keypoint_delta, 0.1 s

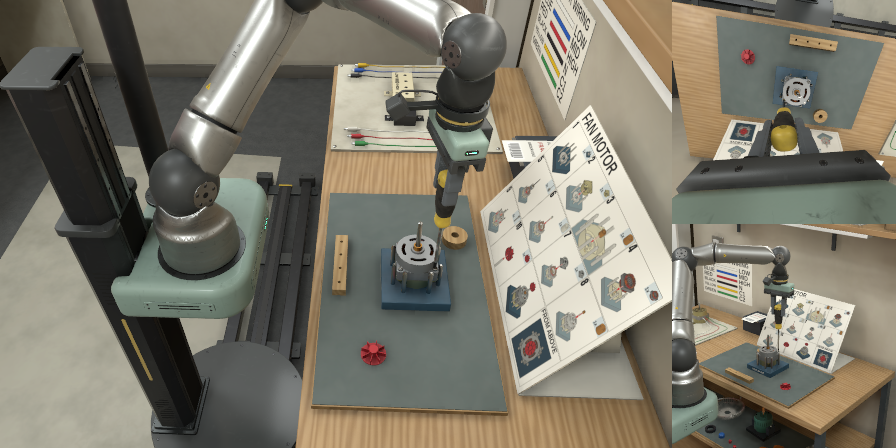R 154 538 630, -3 100 0, -17 0 98, 31. Base. Camera 802, -1 69 72, 100 2 0

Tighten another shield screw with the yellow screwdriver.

R501500500517500513484500479 B500500500
